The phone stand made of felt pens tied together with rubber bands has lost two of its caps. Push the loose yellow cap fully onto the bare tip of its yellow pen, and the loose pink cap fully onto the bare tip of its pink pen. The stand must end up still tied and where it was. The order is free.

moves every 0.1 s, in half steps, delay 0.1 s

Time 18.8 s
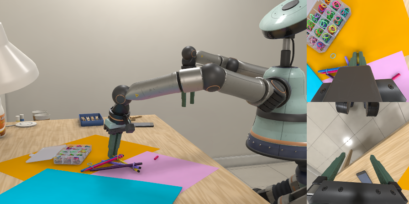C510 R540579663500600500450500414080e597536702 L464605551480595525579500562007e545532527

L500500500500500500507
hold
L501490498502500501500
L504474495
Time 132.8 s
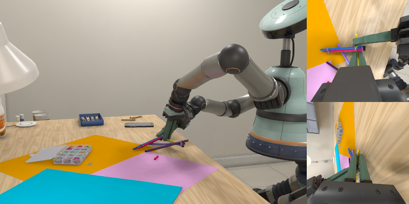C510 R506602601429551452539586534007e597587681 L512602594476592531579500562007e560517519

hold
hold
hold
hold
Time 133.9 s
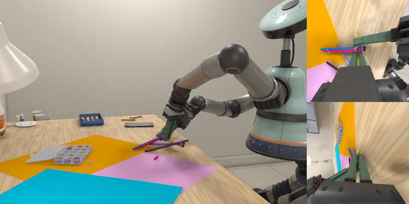C510 R506602601429551452539586534007e597587681 L512602594476592531579500562007e560517519

R502500495 L501500498
R501500498
R499500502 L500500500
R498500504 L500500500500500500500
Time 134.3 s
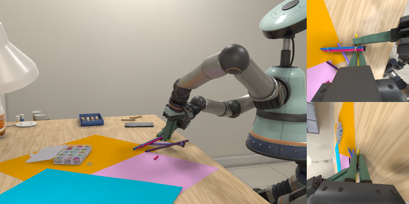C510 R506602601429551451539586533007e597587681 L513602593476592530579500562007e561517519

R497500503
R497500503500502500500 L500500500
R499500502
hold
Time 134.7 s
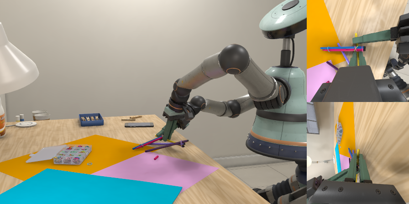C510 R506602601429551452539586533007e597587681 L513602593476592530579500562007e561517519

hold
hold
hold
hold
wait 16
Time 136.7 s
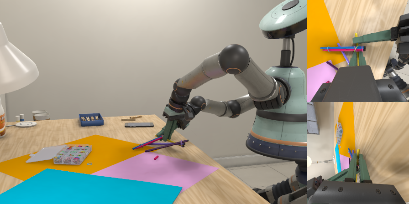C510 R506602602429551452539586533007e597587681 L513602593476592530579500562007e561517519

hold
hold
hold
hold
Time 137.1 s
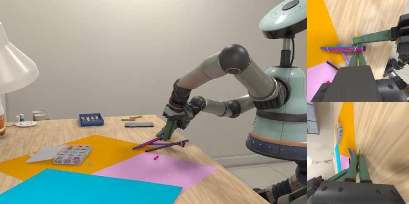C510 R506602602429551452539586533007e597587681 L513602593476592530579500562007e561517519

hold
hold
hold
hold
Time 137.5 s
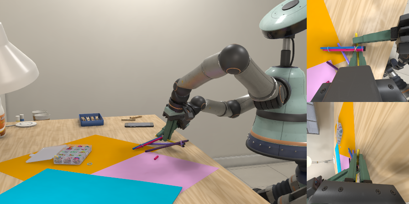C510 R506602602429551452539586533007e597587681 L513602593476592530579500562007e561517519

hold
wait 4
R495500507
R490500513
R486500518
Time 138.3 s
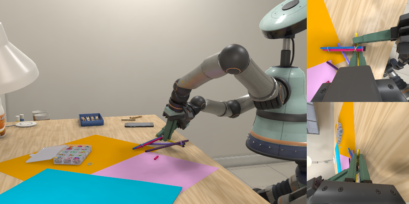C510 R505602602429551452539586533007e597587681 L513602593476592530579500562007e561517519

R483500519
R481500522
R483498523
R487498519e497488512
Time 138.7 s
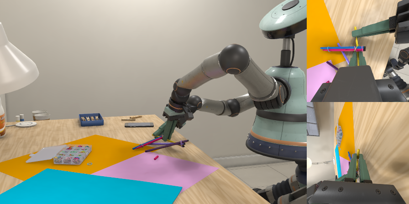C510 R502602606429551452539586533007e596585682 L513602593476592530579500562007e561517519

R490500513
hold
hold
R500500500
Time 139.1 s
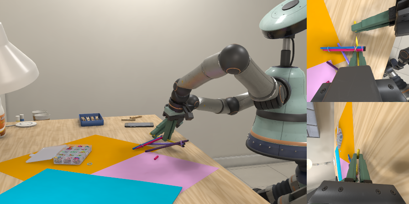C510 R499602609429551452539586533007e596584684 L513602593476592530579500562007e561517519

hold
hold
R500500500
hold
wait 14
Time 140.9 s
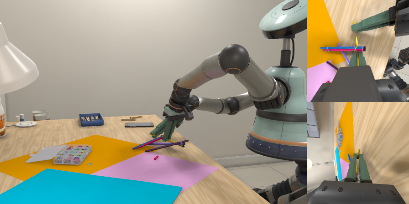C510 R499602609429551452539586533007e596584684 L513602593476592530579500562007e561517519

hold
hold
hold
hold
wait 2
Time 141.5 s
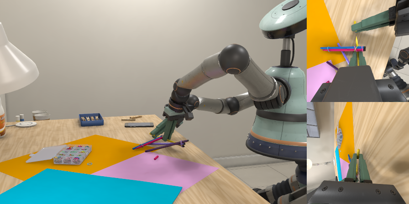C510 R499602609429551452539586533007e596584684 L513602593476592530579500562007e561517519

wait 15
R505500493
R511500485
R515500480
R514500482
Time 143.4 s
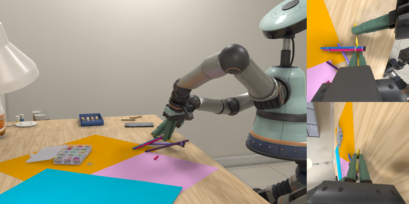C510 R501602607429551452539586533007e596584683 L513602593476592530579500562007e561517519

R514502482
R514500482
R514500482
R514500484
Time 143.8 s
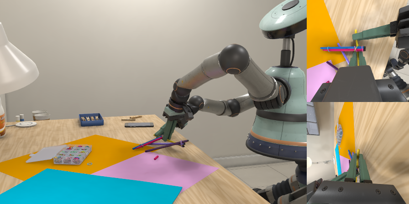C510 R504602603429551452539586533007e596586682 L513602593476592530579500562007e561517519

R511500485 L499500502
R507498490500498500500 L498498504502500501500
R505500493 L497498503
R506498492 L495498507
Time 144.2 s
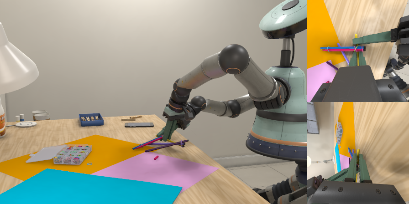C510 R506602601429551452539586533007e597587681 L513602593476592531579500562007e561517519

R507498490498496499500
R507498488 L492496508503500503500
R507496488
hold
hold
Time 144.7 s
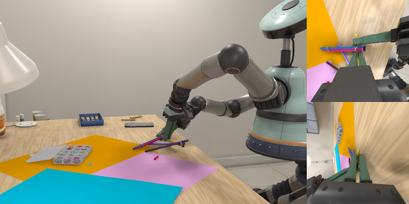C510 R506602601429551452539586533007e597587681 L512602594476592530579500562007e560517519

hold
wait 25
R507498490 L496498505
R503498493497498501500 L497498501
R502500495 L497498501502500501500
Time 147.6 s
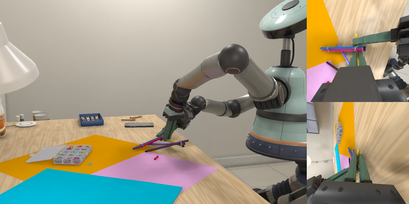C510 R506602601429551451539586533007e597587681 L513602594476592531579500562007e560517519

R501500498498500499500 L500500500500500500500
hold
hold
R501500498
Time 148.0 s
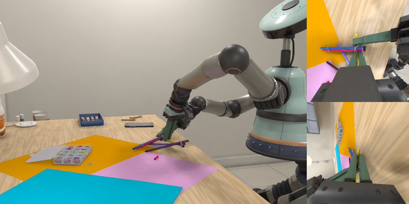C510 R506602601429550451539586533007e597587681 L513602593476592531579500562007e561517519

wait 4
R500500500500500500500
R497500501 L500500500500500500500
hold
R499500502 L500500500
hold
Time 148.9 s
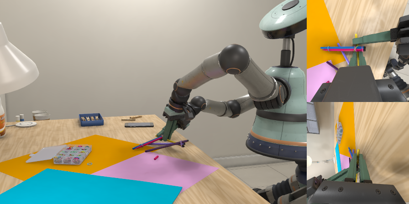C510 R506602601429550451539586533007e597587681 L512602593476592530579500562007e561517519

hold
hold
hold
hold
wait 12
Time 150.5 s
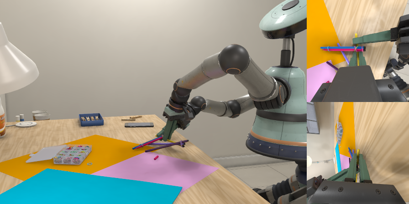C510 R506602601429550451539586533007e597587681 L513602593476592530579500562007e561517519

hold
hold
hold
hold
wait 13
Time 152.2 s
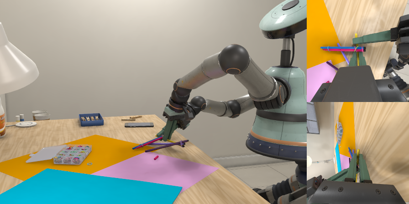C510 R506602601429550451539586532007e597587681 L513602593476592530579500562007e561517519

hold
hold
hold
hold
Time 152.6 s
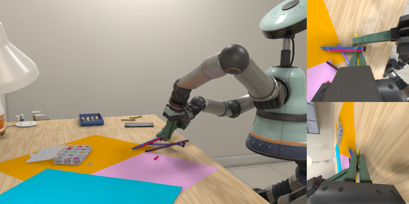C510 R506602601429550451539586533007e597587681 L513602593476592530579500562007e561517519

hold
hold
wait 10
R499500502
hold
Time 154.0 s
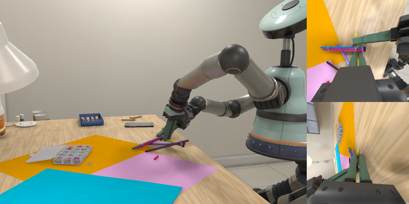C510 R506602601429550451539586533007e597587681 L513602593476592530579500562007e561517519

R497500501
hold
hold
hold
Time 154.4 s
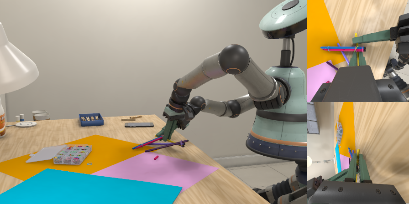C510 R505602602429551451539586532007e597587681 L513602593476592530579500562007e561517519

hold
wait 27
R503500499
R503500497
hold
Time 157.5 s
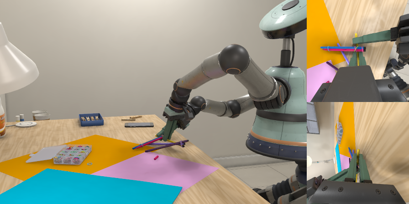C510 R506602601429550451539586532007e597587681 L513602593476592530579500562007e561517519

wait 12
R501500498
hold
hold
hold
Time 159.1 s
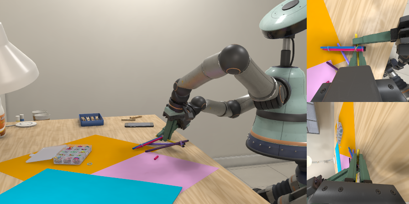C510 R506602601429551451539586533007e597587681 L513602593476592530579500562007e561517519

hold
hold
hold
hold
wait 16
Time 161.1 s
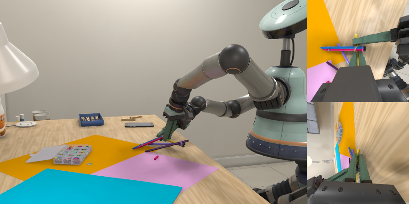C510 R506602601429550451539586533007e597587681 L513602593476592530579500562006e561517519

hold
hold
hold
hold
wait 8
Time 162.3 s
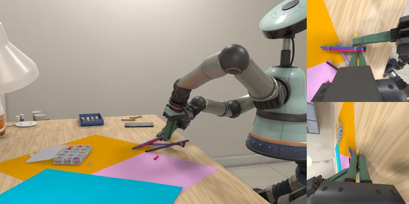C510 R506602601429550451539586533007e597587681 L513602593476592530579500562006e561517519

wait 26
L499500502
R501500498
hold
L499498502
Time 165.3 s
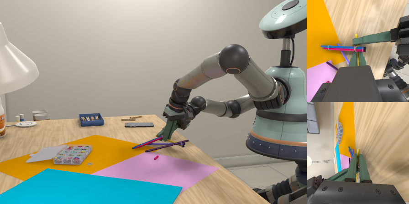C510 R506602601429551451539586533007e597587681 L513602593476592530579500562006e561517519

hold
hold
L499500502502500501500
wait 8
R503500497
R504500495500498500500 L497498503
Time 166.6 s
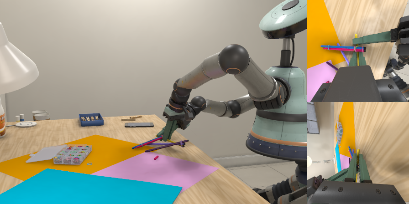C510 R506602601429551451539586533007e597587681 L513602593476592530579500562006e561517519

L497498503
hold
hold
hold
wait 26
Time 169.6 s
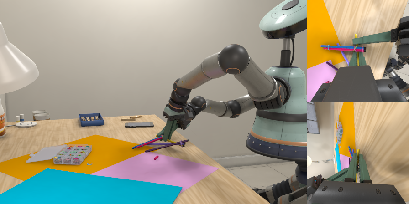C510 R506602601429551451539586533007e597587681 L513602593476592530579500562006e560517519

hold
hold
hold
hold
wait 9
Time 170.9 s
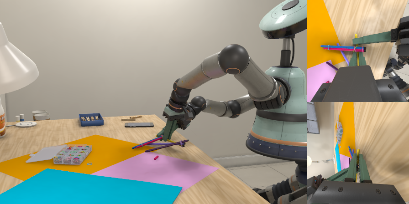C510 R506602601429551451539586533007e597587681 L513602593476592530579500562006e560517519

hold
hold
hold
hold
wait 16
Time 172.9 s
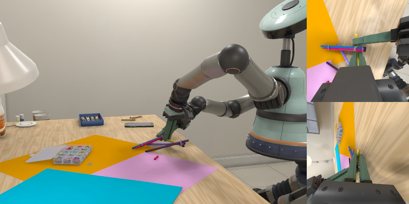C510 R506602601429551451539586533007e597587681 L513602593476592530579500562006e560517519

hold
hold
hold
hold
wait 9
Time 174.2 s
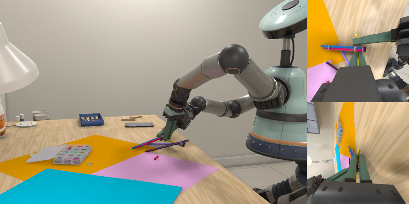C510 R506602601429551451539586533007e597587681 L513602593476592530579500562006e560517519

hold
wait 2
R502500496
R500500500 L499500502
R494500508 L500500500
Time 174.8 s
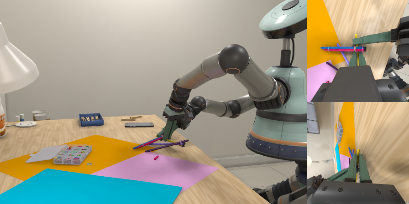C510 R506602601429551451539586533007e597587681 L513602593476592530579500562006e560517519

R486500516500502500500
R481500522500502500500
R481500522
R484500521
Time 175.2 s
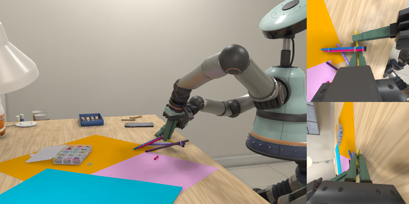C510 R504602604429550451539586533007e597586682 L513602593476592531579500562006e561517519

R486498518
R496500505
R508502491e499498502
R514500482
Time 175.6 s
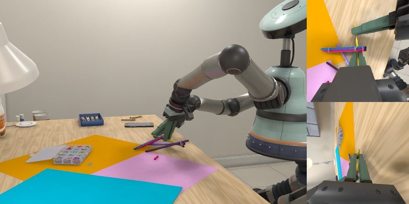C510 R501602607429550451539586532007e596585683 L513602593476592531579500562006e561518519

R514500484
R515500480
R514500482
R510500487
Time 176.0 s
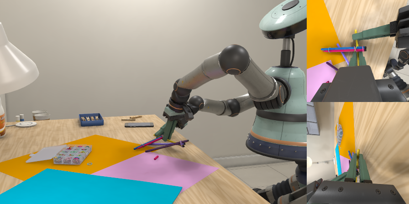C510 R504602603429550451539586532007e596586682 L513602593476592531579500562006e561518519

R505500493
R502500496
R502500496
hold
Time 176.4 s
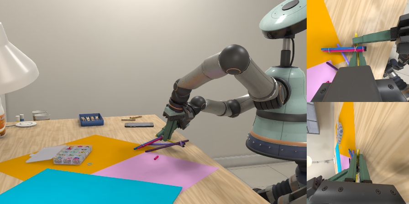C510 R506602601429550451539586533007e597586681 L513602593476592531579500562006e561518519

hold
R500500500
hold
hold
L500500500
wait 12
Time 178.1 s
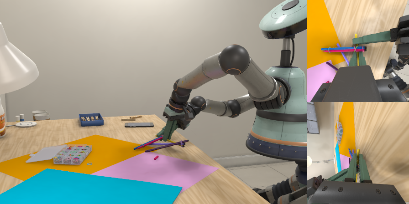C510 R506602601429550451539586533007e597586681 L513602593476592531579500562006e561518519

hold
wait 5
R503500499 L499500502
R504500495 L498498504
R505498493500498500500 L496498505
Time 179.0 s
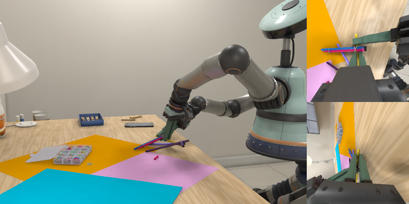C510 R506602601429550451539586533007e597587681 L513602593476592531579500562006e561518519

R506498492 L495498507502500501500
R507498488498496499500 L493498506503500503500
L493496506
R508496486 L492496508
